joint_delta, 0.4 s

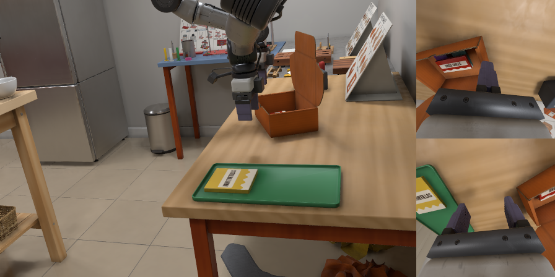R joints -48 12 -58 102 -38 -65 109, -119 1 124, 4 6 -100, 67 74 7, 69. L joints -46 30 -14 119 15 -69 -16, 78 280 123, -5 -5 -100, 67 74 -7, 0. Torso joints 640. Base. Camera -610 -996 469, 32 88 -35, 92 -38 -12

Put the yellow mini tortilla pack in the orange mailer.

R500499499499499501501500 L499501501500500501500500 B426410511
